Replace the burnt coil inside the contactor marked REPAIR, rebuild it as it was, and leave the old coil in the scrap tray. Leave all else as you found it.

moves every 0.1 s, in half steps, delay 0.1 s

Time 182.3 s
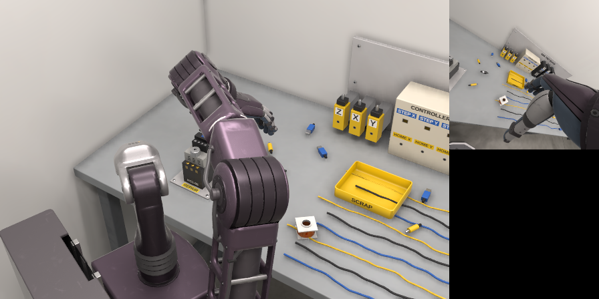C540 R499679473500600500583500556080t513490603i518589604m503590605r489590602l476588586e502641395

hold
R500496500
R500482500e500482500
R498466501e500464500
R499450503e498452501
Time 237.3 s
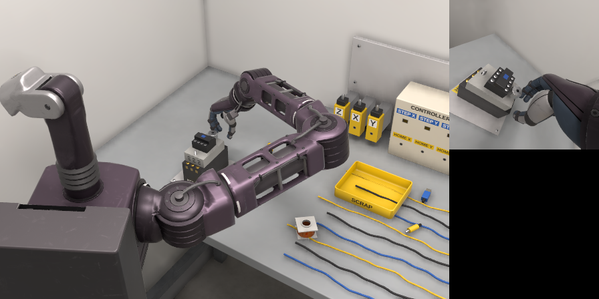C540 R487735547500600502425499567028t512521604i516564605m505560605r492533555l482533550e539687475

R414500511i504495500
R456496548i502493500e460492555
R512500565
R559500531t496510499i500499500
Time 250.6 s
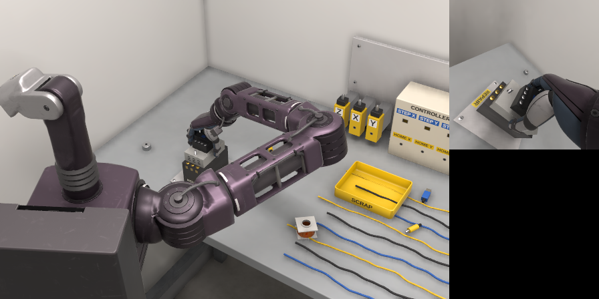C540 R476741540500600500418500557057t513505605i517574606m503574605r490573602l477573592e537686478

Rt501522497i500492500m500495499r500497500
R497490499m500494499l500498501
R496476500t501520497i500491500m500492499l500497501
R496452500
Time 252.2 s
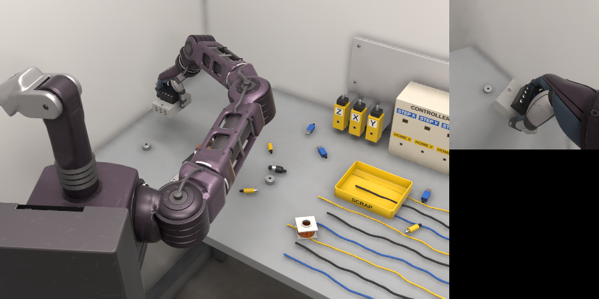C540 R454732579500600499418500557053t514508604i517574606m503573605r489573602l477572591e505684507

R494608510
R498592501
R499566498e494532501
R498544497
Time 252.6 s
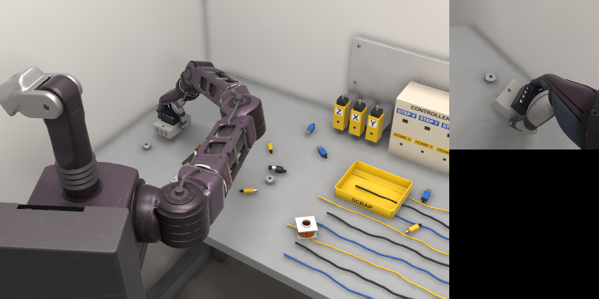C540 R453753581500600500418500557053t514508604i517574606m503573605r489573602l477572591e499698510

R498530497
R499518498
R499506498
hold
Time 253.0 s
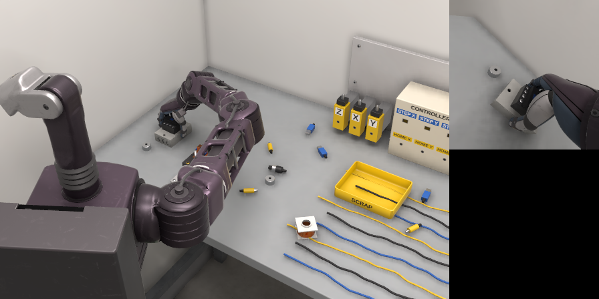C540 R453757581500600500418500557053t514508604i517574606m503573605r489573602l477572591e499700510

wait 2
Rt498515499i500494500m501494500l500498500
R499498498t499505500i500498500m500498500r500499500l500499500
Rt500499500i500501500m500501500r500501500l500501500
R499492498t500497500i500504500m500504500r500504500l500504500
R499476498t500496500i500505500m500505500r500506500l500506499
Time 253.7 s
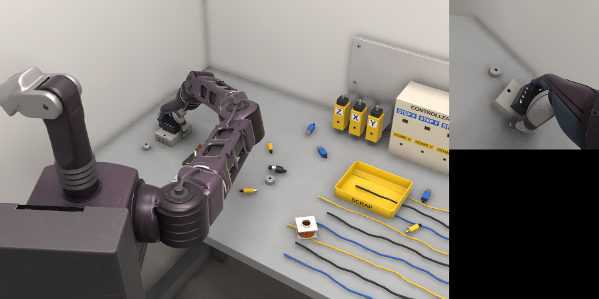C540 R453757581500600500418500557055t513506605i517574606m503574605r489574602l477572591e499700510

R498454497t500486499i500511500m500512500r500511500l500511496
R503426489t500488500i500508500m500508500r500508500
R510406478t499492500i500504500
R522404457t499499500e554436473
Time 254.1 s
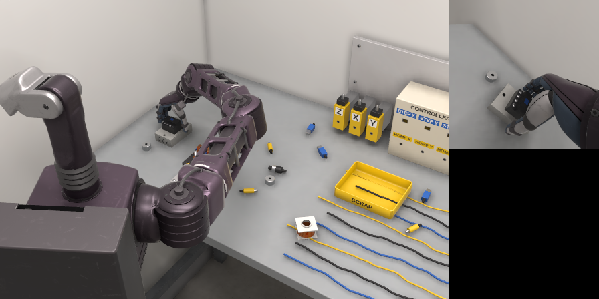C540 R453749581500600500418500557077t513495604i518585605m503584605r489584603l477583588e501696510

R532414440i500499500e568436461
R543436422e582448446
R550454411e586460437
R555476404
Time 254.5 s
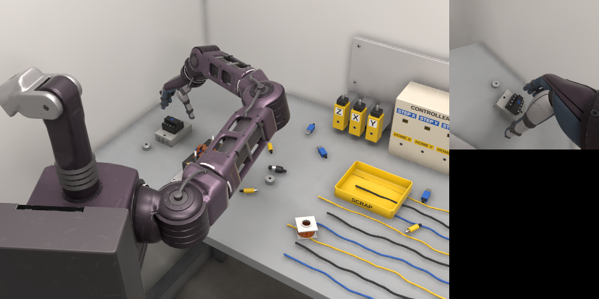C540 R460731568500600501418500557078t512494604i517584606m503585605r489585603l477585587e518682498

R555492404
R553512405
R550530411
R540556429
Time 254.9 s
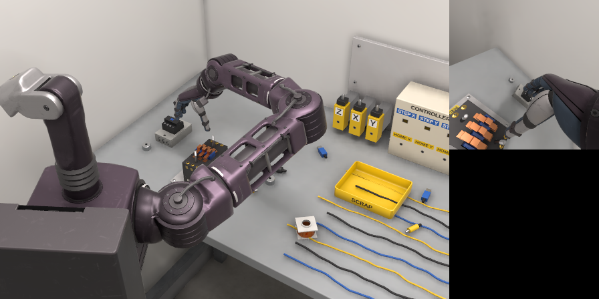C540 R471731549500600501418499558078t512494604i517584606m503585605r489585603l477585587e533682483

R527574450
R511572475e514526485
R504558491e503516498
R499540498
